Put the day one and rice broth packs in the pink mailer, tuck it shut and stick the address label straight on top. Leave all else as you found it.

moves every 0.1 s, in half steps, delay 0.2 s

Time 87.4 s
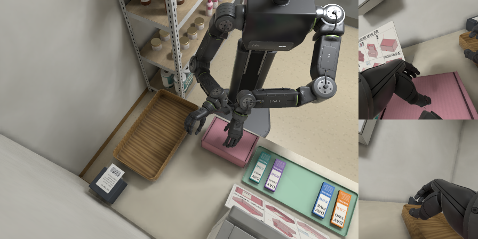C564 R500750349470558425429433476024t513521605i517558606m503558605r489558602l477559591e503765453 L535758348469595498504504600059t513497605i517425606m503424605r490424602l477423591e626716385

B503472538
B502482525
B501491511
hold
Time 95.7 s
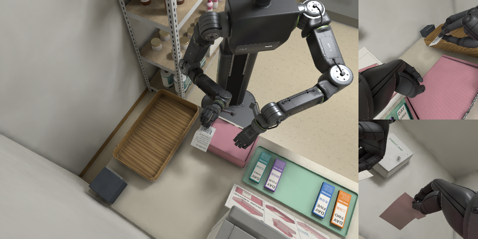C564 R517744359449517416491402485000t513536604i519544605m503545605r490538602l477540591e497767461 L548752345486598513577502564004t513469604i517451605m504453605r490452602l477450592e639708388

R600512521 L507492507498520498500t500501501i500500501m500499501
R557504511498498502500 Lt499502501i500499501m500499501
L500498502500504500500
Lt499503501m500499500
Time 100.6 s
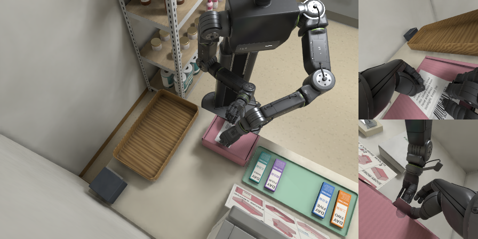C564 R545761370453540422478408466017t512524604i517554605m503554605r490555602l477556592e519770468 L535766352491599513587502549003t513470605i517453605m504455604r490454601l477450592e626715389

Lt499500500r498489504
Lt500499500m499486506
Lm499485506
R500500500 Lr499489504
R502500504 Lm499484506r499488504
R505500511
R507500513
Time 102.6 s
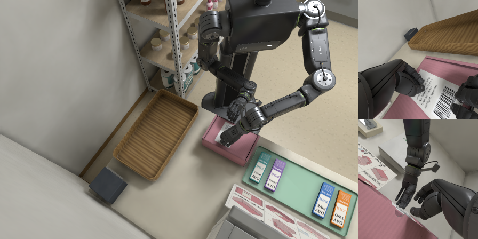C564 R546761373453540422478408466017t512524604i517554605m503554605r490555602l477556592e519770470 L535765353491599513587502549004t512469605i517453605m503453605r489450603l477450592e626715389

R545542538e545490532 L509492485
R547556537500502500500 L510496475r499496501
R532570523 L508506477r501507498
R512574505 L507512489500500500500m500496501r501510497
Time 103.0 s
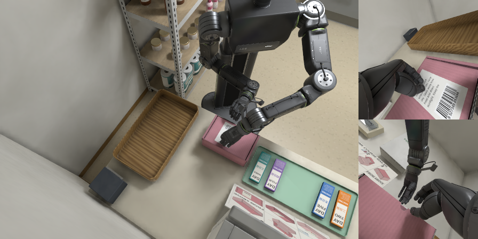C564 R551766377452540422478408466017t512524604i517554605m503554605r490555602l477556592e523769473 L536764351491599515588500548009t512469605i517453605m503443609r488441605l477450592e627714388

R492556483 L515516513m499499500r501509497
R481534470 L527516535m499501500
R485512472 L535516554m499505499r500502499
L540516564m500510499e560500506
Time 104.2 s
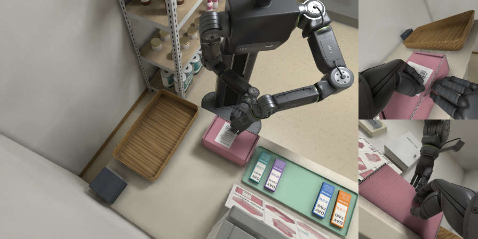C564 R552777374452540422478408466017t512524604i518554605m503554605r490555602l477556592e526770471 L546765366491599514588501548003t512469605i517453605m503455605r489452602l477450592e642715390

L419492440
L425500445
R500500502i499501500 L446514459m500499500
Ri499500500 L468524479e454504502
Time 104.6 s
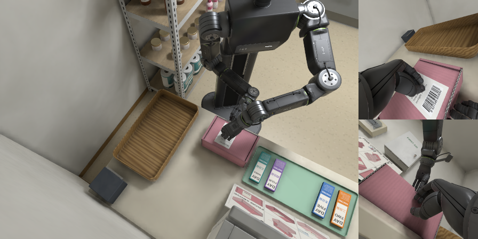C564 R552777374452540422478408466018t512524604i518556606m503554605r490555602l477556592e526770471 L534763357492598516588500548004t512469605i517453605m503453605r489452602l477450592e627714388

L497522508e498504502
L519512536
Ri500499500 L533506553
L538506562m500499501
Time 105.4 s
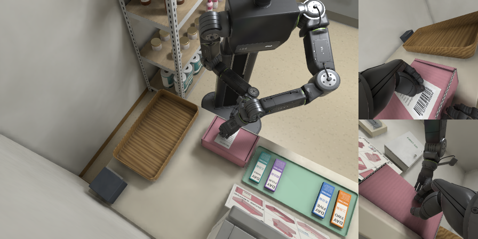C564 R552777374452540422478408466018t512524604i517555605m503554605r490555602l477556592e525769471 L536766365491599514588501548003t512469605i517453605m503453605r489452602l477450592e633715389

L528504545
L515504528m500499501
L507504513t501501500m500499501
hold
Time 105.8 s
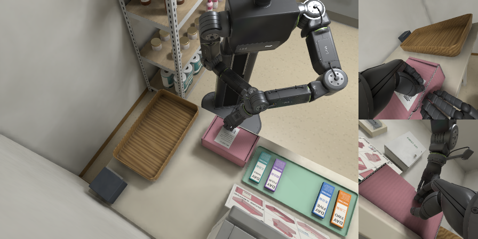C564 R552777374452540422478408466017t512524604i517554605m503554605r490555602l477556592e525769471 L541766373491599514588501548003t512468604i517453605m503452605r489452603l477450592e639716390

hold
Lr500500499
Lm500500501
R500500502i501500500
R502498504
hold
Lt500500501
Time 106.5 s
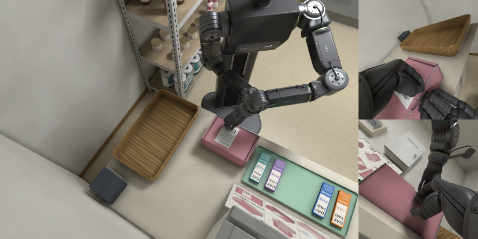C564 R552777374452540422478408466017t512524604i518554605m503554605r490555602l477556592e525769471 L541766373491599514588501548004t513469604i517453605m503452605r489452602l477450592e639716390

Ri499500500
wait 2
R509482535t500497500i500503500m500503500r500503500l500503500 L506468499t500503500i500498500m500498500r500499501l500499500
R512464565t500492500i500508500m500508500r500508500l500508500 L515430493t500510500i500493500m501492500r500493501l500494500e517456492
R498446588t500492500i500509500m500508500r500508500l500509500e494476584 L536406477t500513500i500489501m500489500r500492500l499491500e535442493
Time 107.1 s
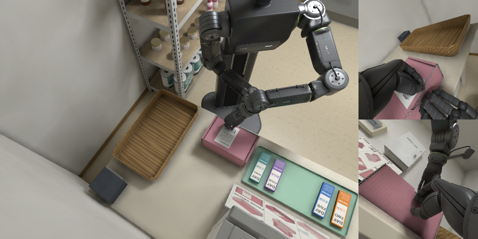C564 R552777375452540422478408466017t512524604i517554605m503554605r490555602l477556592e526769471 L541766373491599515588501548003t512468605i517453605m503452606r489452602l477450592e639715390

R475436592r500506500e490462604 L558408463t500509500m500492500r500492500l500491500e550442501
R454430588e484452611 L575420451i500495500r500495500
R446426585498502500500 L582426441r500497500
R442426583 L586430438
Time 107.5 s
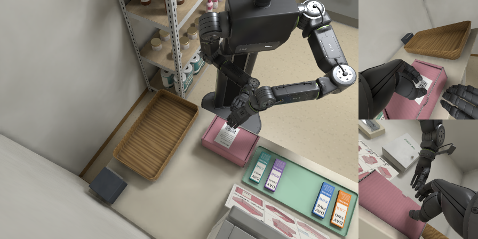C564 R551768388452541422478409466033t512516604i517563605m503562606r490563602l477565592e524764487 L548752369491599515588501548024t512480605i517443606m504442606r489444602l477441592e647706390

R444430579 L580434441
R458450558 L558454459
R477472532
hold
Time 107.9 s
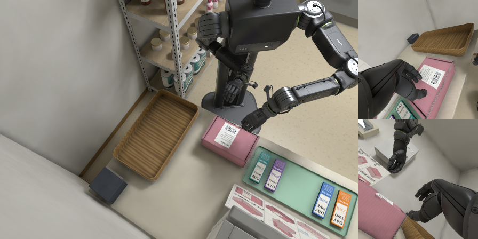C564 R543758400452541422477409466034t512516604i517563605m503563606r490564602l477566592e518757499 L560742360491599515588501548025t512480605i517442605m503442606r489442602l477440592e654702392

L502498498
hold
hold
hold
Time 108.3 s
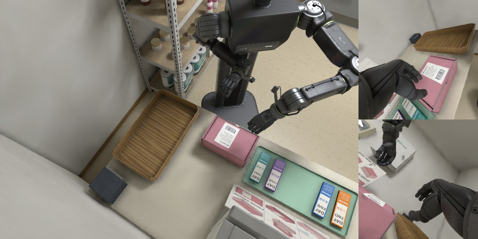C564 R540755403452540422477409466034t512516604i517563605m503563606r490564602l477566592e515755502 L564739357491598515588501548025t512480605i517442605m503442606r489442602l477440592e656701392

hold
hold
hold
hold
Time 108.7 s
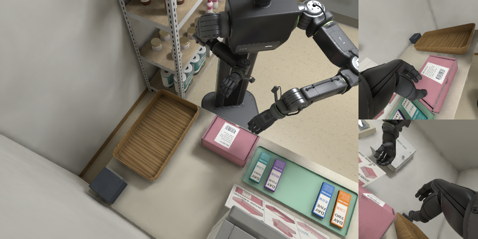C564 R540755404452540422477408467034t512516604i517563605m503563606r490564602l477566592e515755502 L564739357491599515588500548025t512480605i517442605m503442606r489442602l477440592e656701392

hold
hold
hold
hold
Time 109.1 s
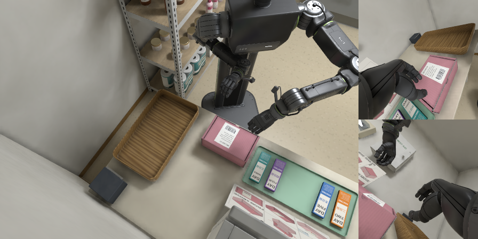C564 R540755404452540422477408467034t512516604i517563605m503563606r490564602l477566592e515755502 L564739357491599515588500548025t512480605i517442605m503442606r489442602l477440592e656701392

done
